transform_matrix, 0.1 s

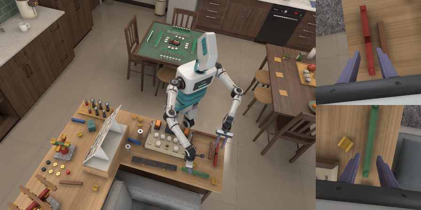R 620 -437 70, 15 14 -98, 68 -74 -1, 43. L 593 -113 72, 27 -31 -91, -76 -65 0, 43. Base. Camera 980 -1124 1605, -50 40 -76, 54 84 9
right matrix: 0.722 0.675 0.149 0.620 0.660 -0.738 0.143 -0.437 0.206 -0.005 -0.979 0.070; gripper: 0.043
left matrix: 0.597 -0.756 0.268 0.593 -0.692 -0.654 -0.306 -0.113 0.407 -0.003 -0.913 0.072; gripper: 0.043
base: 0.000 0.000 0.000

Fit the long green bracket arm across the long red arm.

right matrix: 0.722 0.675 0.150 0.620 0.660 -0.738 0.143 -0.437 0.207 -0.005 -0.978 0.045
left matrix: 0.596 -0.756 0.268 0.593 -0.692 -0.654 -0.306 -0.112 0.407 -0.003 -0.913 0.047
